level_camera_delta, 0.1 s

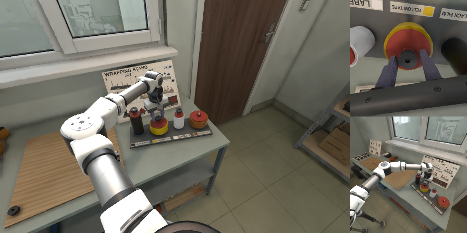R -90 550 594, 1 100 1, -85 1 -53, 41. Base. Camera 657, 0 67 74, 100 0 0

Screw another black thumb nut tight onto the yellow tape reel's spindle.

R500501500499440499500 B500500500
